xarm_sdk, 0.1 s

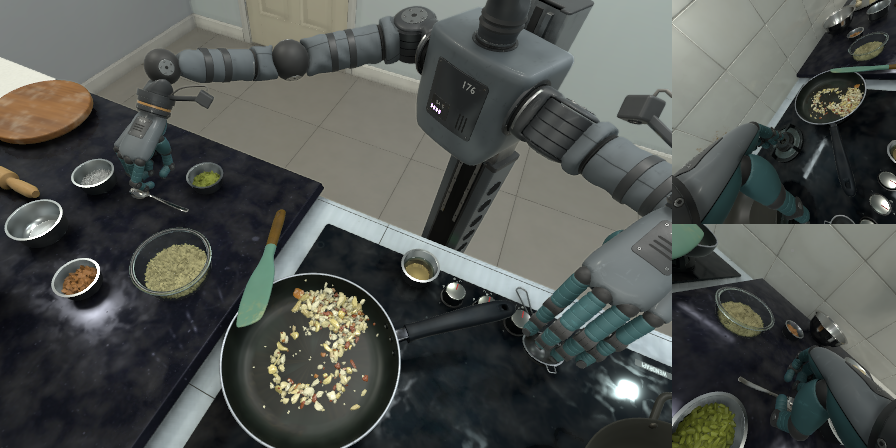R 659 -246 51, 11 7 -99, 85 52 13, 10, tips 17 29 106, 17 65 108, 7 44 74, -10 40 66, -22 39 60. L 351 385 246, 0 0 -100, -100 0 0, 96, tips 15 12 123, 21 -106 124, 4 -106 125, -13 -107 122, -28 -104 102. Camera 676 376 628, -36 -47 -80, -82 57 3
right.set_servo_cartesian([658.7, -245.7, 51.3, 172.4, -0.3, 121.4])
right.set_gripper_position(92)
right.move_thumb(17.5, 28.8, 106.2)
right.move_index(17.5, 64.8, 107.9)
right.move_middle(6.5, 43.6, 73.9)
right.move_ring(-10.0, 40.3, 66.2)
right.move_little(-21.6, 38.9, 59.9)
left.set_servo_cartesian([350.8, 385.4, 246.0, 179.9, 0.0, -90.0])
left.set_gripper_position(850)
left.move_thumb(15.0, 12.0, 123.1)
left.move_index(21.1, -105.6, 124.2)
left.move_middle(4.0, -106.2, 125.3)
left.move_ring(-12.5, -106.9, 121.5)
left.move_little(-28.1, -104.4, 102.2)

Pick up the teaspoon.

right.set_servo_cartesian([664.3, -231.9, 32.7, 172.6, -0.3, 124.8])
right.set_gripper_position(91)
right.move_thumb(17.5, 28.6, 106.3)
right.move_index(17.1, 64.5, 107.5)
right.move_middle(6.5, 43.6, 74.1)
right.move_ring(-10.0, 40.3, 66.3)
right.move_little(-21.4, 38.9, 60.0)
left.set_servo_cartesian([350.5, 385.7, 246.0, 179.9, 0.0, -90.0])
